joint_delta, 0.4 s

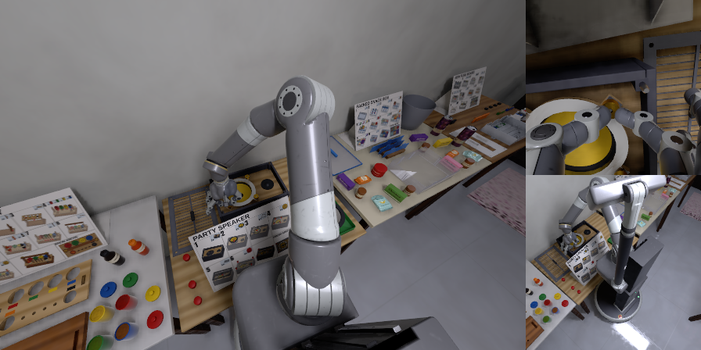R joints 20 44 45 117 -62 46 -38, 516 136 160, 1 -1 -100, 12 99 0, 4, tips 0 -15 172, 30 95 176, 0 12 175, -30 95 176. Torso joints 815. Base. Camera 12 132 940, 61 -21 -77, -32 -95 0

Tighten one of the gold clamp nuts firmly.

R483496475500519482641496t500522489i500500500m500463477r500499500 T499 B500500500
